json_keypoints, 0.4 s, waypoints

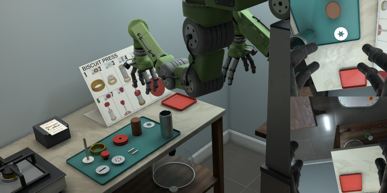R 324 -216 220, 0 0 -100, 0 100 0, 126, tips 18 -74 147, 18 74 147, -18 74 147, -18 -74 147. L 575 86 201, 0 0 -100, 100 -7 0, 72, tips 18 46 147, 18 -42 147, -18 -42 147, -18 42 147. Base. Camera -708 996 947, 73 -51 -45, -61 -78 -10
{"right": {"points": [323.8, -216.1, 339.9, 323.6, -289.1, 219.9, 323.6, -143.0, 219.9], "thumb": [18.4, -73.8, 146.7], "index": [18.4, 73.7, 146.7], "middle": [-18.4, 73.7, 146.7], "ring": [-18.4, -73.6, 146.7]}, "left": {"points": [574.6, 85.6, 321.3, 620.9, 82.7, 201.5, 529.2, 88.6, 201.1], "thumb": [18.4, 45.9, 147.0], "index": [18.4, -42.0, 146.8], "middle": [-18.4, -42.0, 146.8], "ring": [-18.4, 42.0, 146.8]}, "base": [0.0, 0.0, 0.000]}

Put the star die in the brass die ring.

{"right": {"points": [324.0, -216.7, 339.7, 323.9, -289.7, 219.7, 323.8, -143.6, 219.7]}, "left": {"points": [570.5, 84.8, 303.4, 614.8, 88.4, 183.3, 525.4, 80.6, 183.6], "thumb": [18.4, 42.7, 146.4], "index": [18.4, -43.2, 146.7], "middle": [-18.4, -43.2, 146.7], "ring": [-18.4, 43.2, 146.7]}, "base": [0.4, -0.7, -0.001]}
